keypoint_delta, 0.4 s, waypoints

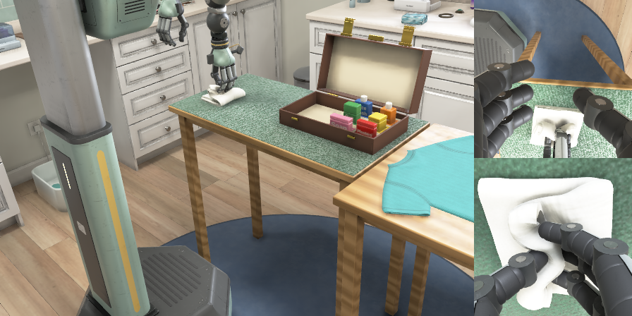R -94 620 1633, 0 100 0, 68 0 -73, 7, tips 0 -12 143, 23 -2 144, 0 12 148, -23 0 145. L -262 471 1765, -1 100 0, 71 1 70, 35, tips 0 27 145, 23 -25 147, 0 -25 147, -23 -25 146. Base. Camera 1462, -4 49 87, 100 8 0

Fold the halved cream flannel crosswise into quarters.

R494500508475499526524500473t500482502i500528502m500518499r500528502 L500500500t500501500i500500500m500500500r500499500 B500500500
